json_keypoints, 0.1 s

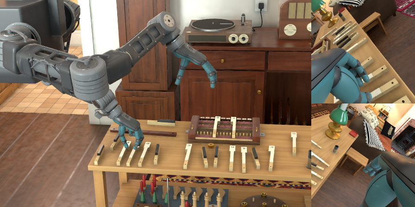R 587 -60 406, 0 0 -100, 100 0 0, 96, tips 15 -12 123, 21 106 124, 4 106 125, -13 107 122. L 307 116 61, 0 0 -100, -100 0 0, 20, tips 15 -29 124, 24 -65 125, 6 -64 126, -10 -40 66. Base. Camera 768 -1673 1019, -18 90 -39, 98 18 -4
{"right": {"points": [586.8, -60.5, 526.1, 528.8, -60.5, 406.2, 644.8, -60.5, 406.1], "thumb": [14.9, -12.0, 123.1], "index": [21.1, 105.6, 124.2], "middle": [3.9, 106.3, 125.3], "ring": [-12.6, 106.7, 121.6]}, "left": {"points": [306.2, 115.8, 181.4, 286.6, 115.6, 61.3, 326.9, 115.7, 61.5], "thumb": [14.5, -29.2, 124.5], "index": [23.8, -64.5, 125.2], "middle": [6.4, -64.4, 125.6], "ring": [-9.8, -40.3, 65.8]}, "base": [0.0, 0.0, 0.000]}

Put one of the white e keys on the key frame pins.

{"right": {"points": [586.9, -60.3, 526.2, 528.9, -60.3, 406.2, 644.9, -60.4, 406.2]}, "left": {"points": [306.2, 115.9, 177.3, 286.5, 115.5, 57.2, 326.7, 115.6, 57.4], "thumb": [14.7, -30.0, 124.5], "index": [23.8, -64.3, 125.2], "middle": [6.4, -64.5, 125.6], "ring": [-9.8, -40.3, 65.9]}, "base": [-0.1, 0.0, 0.000]}
